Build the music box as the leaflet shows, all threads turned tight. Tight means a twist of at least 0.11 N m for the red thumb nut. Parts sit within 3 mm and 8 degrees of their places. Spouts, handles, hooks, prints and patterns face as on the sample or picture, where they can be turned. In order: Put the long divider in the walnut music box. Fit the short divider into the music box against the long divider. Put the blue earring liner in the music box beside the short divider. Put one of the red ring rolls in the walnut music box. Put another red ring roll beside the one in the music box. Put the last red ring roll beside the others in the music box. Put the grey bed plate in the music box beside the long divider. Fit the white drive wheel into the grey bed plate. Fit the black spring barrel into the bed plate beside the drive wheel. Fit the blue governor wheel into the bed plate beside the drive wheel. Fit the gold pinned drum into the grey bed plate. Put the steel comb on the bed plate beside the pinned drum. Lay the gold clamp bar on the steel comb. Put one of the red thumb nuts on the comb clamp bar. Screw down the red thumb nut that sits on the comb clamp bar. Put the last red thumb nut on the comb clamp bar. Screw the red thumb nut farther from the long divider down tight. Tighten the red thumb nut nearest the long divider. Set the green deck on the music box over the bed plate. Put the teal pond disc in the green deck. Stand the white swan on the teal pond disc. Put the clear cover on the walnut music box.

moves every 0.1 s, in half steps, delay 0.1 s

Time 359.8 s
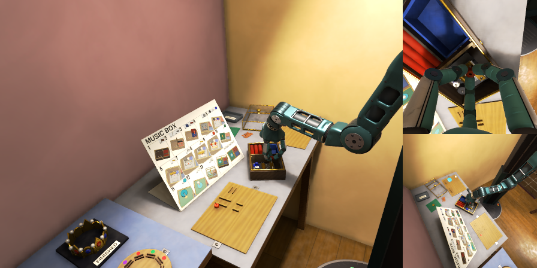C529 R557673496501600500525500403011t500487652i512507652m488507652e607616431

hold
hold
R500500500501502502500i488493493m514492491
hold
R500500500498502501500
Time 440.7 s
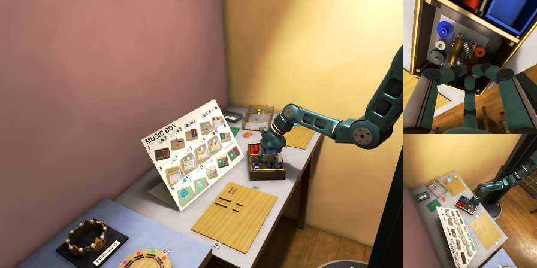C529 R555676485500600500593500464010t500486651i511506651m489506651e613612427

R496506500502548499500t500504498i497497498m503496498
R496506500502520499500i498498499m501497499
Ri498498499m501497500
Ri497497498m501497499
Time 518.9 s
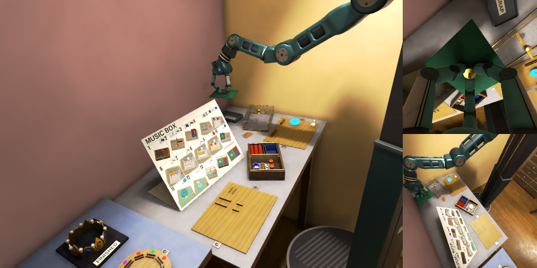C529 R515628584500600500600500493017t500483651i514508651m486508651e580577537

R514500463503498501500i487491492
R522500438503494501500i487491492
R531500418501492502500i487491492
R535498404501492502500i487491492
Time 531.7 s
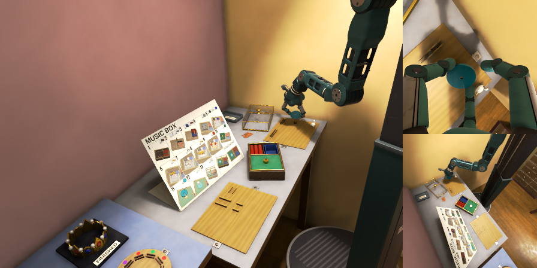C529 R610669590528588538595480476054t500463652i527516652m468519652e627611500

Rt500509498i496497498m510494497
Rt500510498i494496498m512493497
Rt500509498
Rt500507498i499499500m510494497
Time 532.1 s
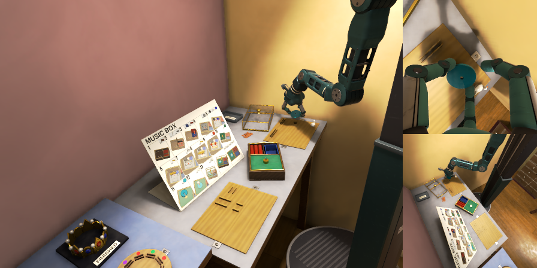C529 R610668590528588537595480476050t500464653i524514650m468519653e627611501

R498496497t500505499i503502501m507496498
R495488492498498501500t500504499i506503502m505497499
R487482475496496500500t500503499i506503502m504498499
R475480457493492500500t500503499i505503501m503498499
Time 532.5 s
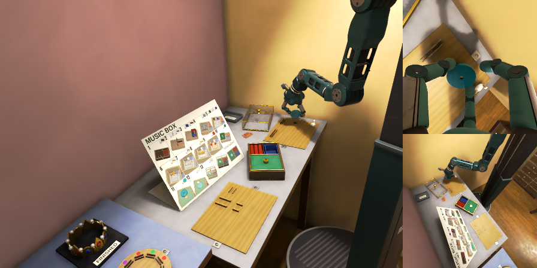C529 R609667589527589537595480477053t500464653i526515651m468519653e627611499

R459482436491488501500i502501500m504498499
R448486419489486502500t500507499i498499499m508496498
R444492410487486501500t500509498i493496498m512494497
R442496406487484501500t500510497i493496498m513493496
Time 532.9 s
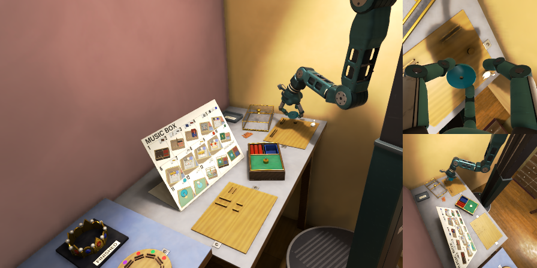C529 R600664575524591533597479487054t500464653i528516651m468519653e629612491

R441498407487484501500t500509498m511494497
R439500406488484503500t500506498i501500500m509496497
R441500407488484503500t500504499i504502501m507497498
R441502407488484503500t500503499i506503502m505498499
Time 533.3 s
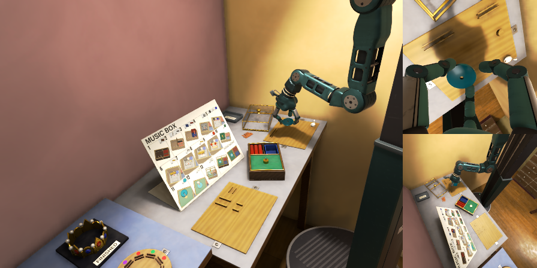C529 R588663555519594528598480500050t500464653i523514650m468518652e633612485

R441500407486484504500m504498499
R439500406487484506500t500506499i501501501m506497499
R439500406489484505500t500508498i497498499m509495498
R441500407489484505500t500509498i495497498m510495497
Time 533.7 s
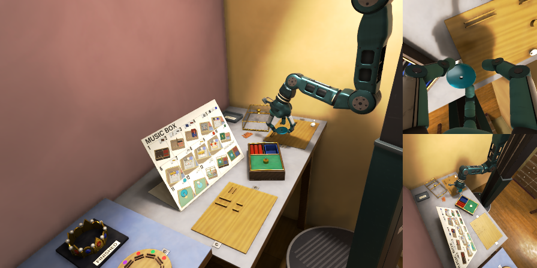C529 R575663535514597522598483513054t500464653i528516652m468519652e636612484

R439500409487484506500t500508498i497498499m510495497
R438500407487484506500t500506499i500500499m508496498
R439502406489484505500t500505499i503502501m506497498
R439504409490482506500t500504499i504502501m505498499
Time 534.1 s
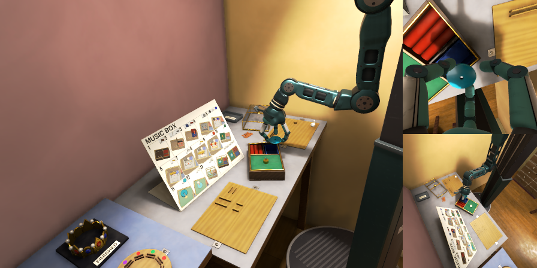C529 R562663515509598516596487526051t500464653i525514650m468518652e635612487

R443508415490484506500t500504499i504502502m504498499
R452512429490486506500t500505499i502501501m505497499
R465514449493490504500i499500500m507497499
R479514471495494503500t500506498m507496498
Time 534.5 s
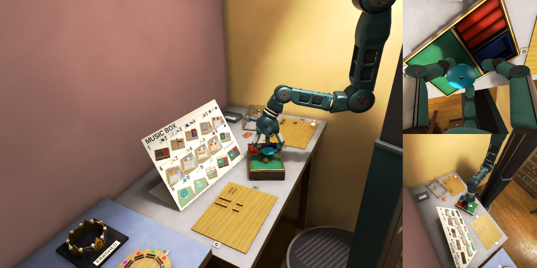C529 R552665498504599511593492537054t500464653i528516652m468519652e630612489

R491510487
R498504497t500505499m507497498
hold
Rt500506499i498499500m508496498
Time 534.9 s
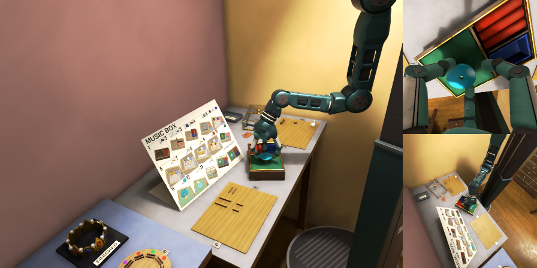C529 R550667495503600509592494539053t500463653i527516651m468518652e630612489

R500500500m508496498
Ri499500499m507497498
R501500497500498500500t500505499i502501500m506497499
R501506497t500504499i503502500m504498499
R502514499t500503499i504502501m504498499
R502518499t500504499i502501501m505498499
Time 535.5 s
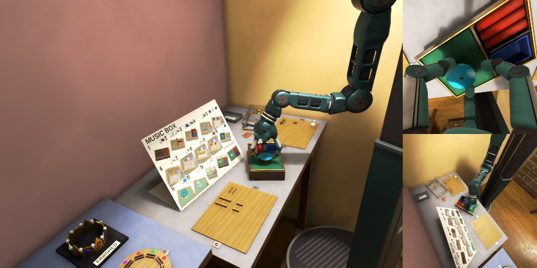C529 R550668495503600509592494539054t500464653i528516651m468519653e630612489

R502518499t500506499i498499500m508496498
R500514500t500509498i494497498m511494497
hold
Rt500507498i497498499m509495497
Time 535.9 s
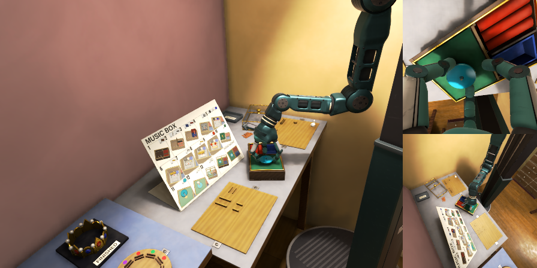C529 R550671495503600509592494540052t500464653i526515651m468518652e630612489

Rt500505499i502501501m507496498
Rt500504499i504502502m505498499
Rt500502499i502501500m503499499
Rt500501500i498499499m501500500
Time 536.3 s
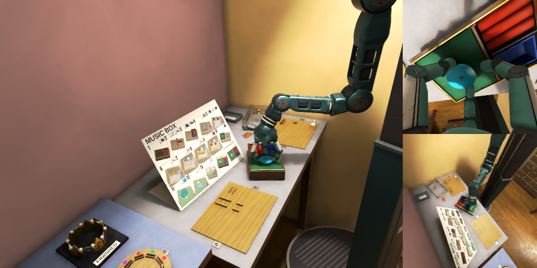C529 R550671495503600509592494540053t500464653i527515651m468519652e630612489

Rt500499500i498499499m499500500
Rt500499500i500500499m499501500
Rt500498500i502501500m498501500
Rt500497500i503502500m498501500
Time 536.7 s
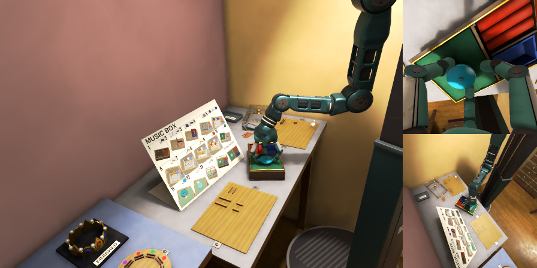C529 R550671495503600509592494540055t500462653i525515650m466519652e630612489

Rt500494500i509505501m495503500
Rt500496500i509505502m497502500
Ri508505502m498501500
hold
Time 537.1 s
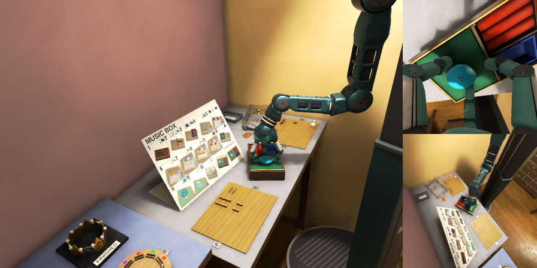C529 R550671495503600509592494540067t500457653i534520652m463521652e630612489

R500498500
R500492500
R500482500i501501500
R500472500
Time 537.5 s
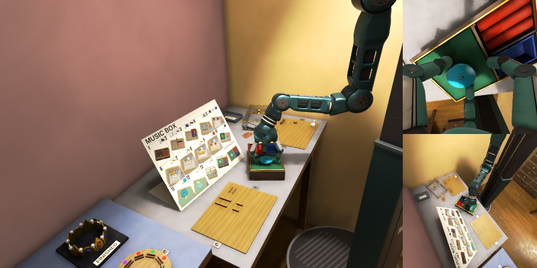C529 R550670495503600509592494540069t500457653i536521652m463521652e630612489

R500466500
R500462500
R500466500
R500474500
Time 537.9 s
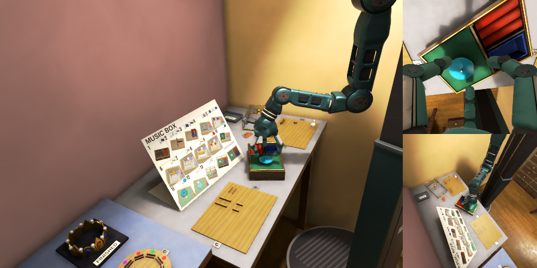C529 R550662495503600509592494540069t500457653i537521652m463521652e630612489

R500484500
hold
R500498500
hold
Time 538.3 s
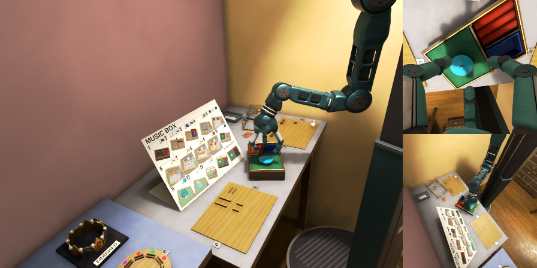C529 R550660495503600509592494540069t500457653i537521652m463521652e629612489

hold
R504500507499492498500t500506500i496497500m505497500
R510500512499482498500t500512500i491495500m510494500
R521500522499470498500t500513500i490494500m510494500
R529500531498456497500t500512500i490494500m510494500
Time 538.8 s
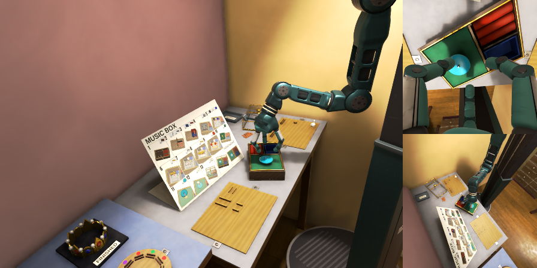C529 R552660497503600509586493550051t500467653i530517652m470517652e630612489

R538500540497444495500t500506500i495497500m504497500
R541500545498436497500t500504500i496498500m504497500
R539500549501432502500i499500500m501499500
R531500552505432508500t500505498i495497498m506497498
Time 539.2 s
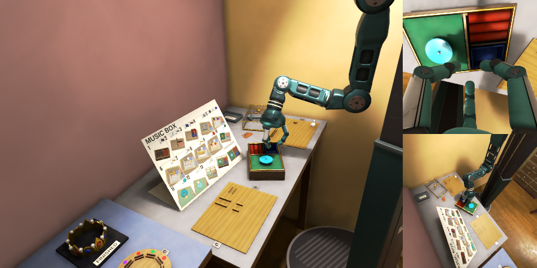C529 R560660506500600509556493583038t500474653i524514652m476514652e630612489

R524500551512436516500t500501500i499499500m502499500
R520502554519436521500t500502499i498499499m502499499
R518502555525438520500t500504499i495497499m505497498
R518500557531440518500t500499501i500500501m500500501
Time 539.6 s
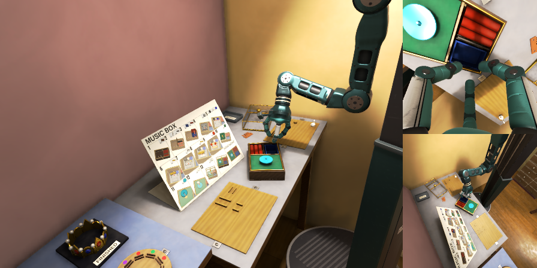C529 R564660518481597516515487598031t500477652i521512651m479512651e631612488

R519500559537442514500t500497501
R520502561541442509500
R523502559543444501500
R531500559544446491500
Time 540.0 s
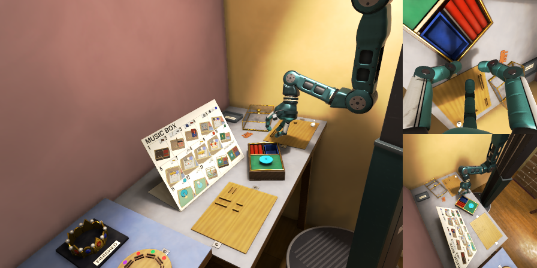C529 R569660531464588530476460589034t500474653i522513652m479512653e634612486

R535500558541448483500
R538500556540450477500
R542500554537450469500
R548498552534450464500
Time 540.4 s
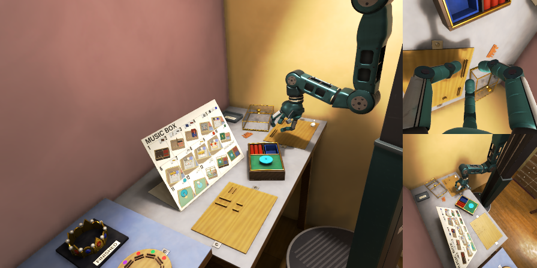C529 R577660543464584541441445559034t500474653i522513652m479512653e635612485

R550498549528450458500
R551498543521450455500
R551498539511450455500
R553500535504450455500
